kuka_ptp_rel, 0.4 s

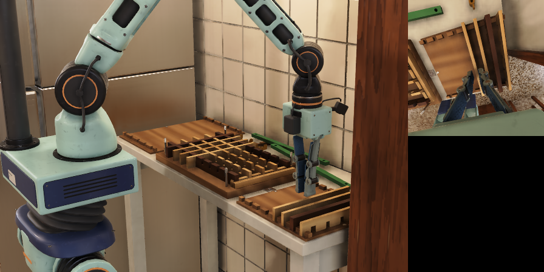R joints 27 32 -10 107 9 42 -42, 424 -270 63, 1 1 -100, 1 -100 -1, 16. Torso joints 424. Base. Camera -465 -1295 590, 50 81 -29, 85 -53 -3

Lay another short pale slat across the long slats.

PTP_REL {A1 0.17, A2 0.78, A3 0.18, A4 0.03, A5 0.17, A6 -0.79, A7 -0.16}
GRIP(15.4)
